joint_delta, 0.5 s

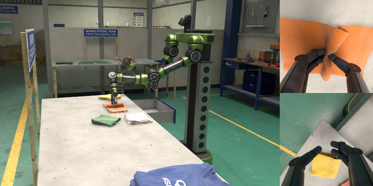R joints 0 25 112 -28 -105 -150, 589 -267 907, 0 1 -100, -71 71 0, 22, tips 0 -20 146, 12 19 147, -12 19 146. L joints -12 57 38 -40 -102 -83, 746 149 823, 0 0 -100, -3 100 0, 4, tips 0 12 144, 12 -9 145, -12 -8 146. Torso joints 487. Base. Camera 1231 2202 1441, -31 -92 -23, -95 32 1

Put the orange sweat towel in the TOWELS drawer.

R500500501500500500501t500500500i500500500m500501500 L499500551491460466496t500476487i500519491m500519491 B500500500
